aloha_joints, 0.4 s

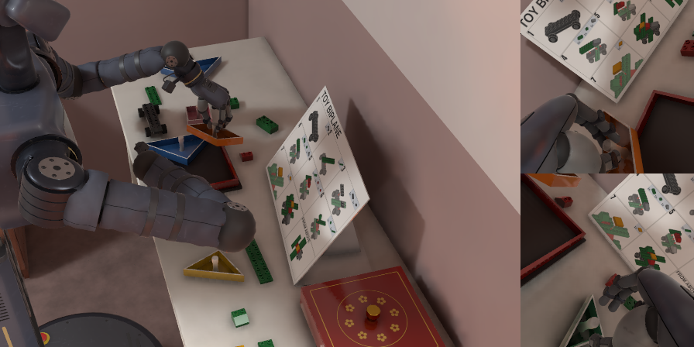R joints 72 18 -110 125 25 -89 106, 372 11 76, -1 0 -100, 99 17 -1, 36, tips 15 21 125, 24 72 125, 6 72 125, -10 40 66, -22 39 60. L joints 16 44 -13 113 54 -75 -8, 500 261 121, 0 1 -100, -82 57 0, 6, tips 15 -34 124, 24 -55 125, 6 -56 125, -11 -43 56, -22 -42 51. Torso joints 699. Camera 108 -1206 1304, 25 70 -67, 94 -33 1
[0.276, 0.762, -0.231, 1.970, 0.946, -1.315, -0.134, 0.07, 0.015, -0.034, 0.124, 0.024, -0.055, 0.125, 0.006, -0.056, 0.125, -0.011, -0.043, 0.056, -0.022, -0.042, 0.051, 1.251, 0.320, -1.912, 2.178, 0.438, -1.559, 1.843, 0.37, 0.015, 0.021, 0.125, 0.024, 0.072, 0.125, 0.006, 0.072, 0.125, -0.010, 0.040, 0.066, -0.022, 0.039, 0.060, 0.699]

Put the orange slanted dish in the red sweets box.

[0.002, 0.947, -0.079, 2.133, 1.326, -1.282, -0.554, 0.00, 0.017, -0.047, 0.120, 0.022, -0.048, 0.123, 0.006, -0.051, 0.123, -0.011, -0.043, 0.055, -0.022, -0.042, 0.051, 1.251, 0.320, -1.912, 2.179, 0.438, -1.560, 1.843, 0.38, 0.015, 0.021, 0.124, 0.024, 0.072, 0.125, 0.006, 0.073, 0.125, -0.010, 0.040, 0.066, -0.021, 0.039, 0.060, 0.699]
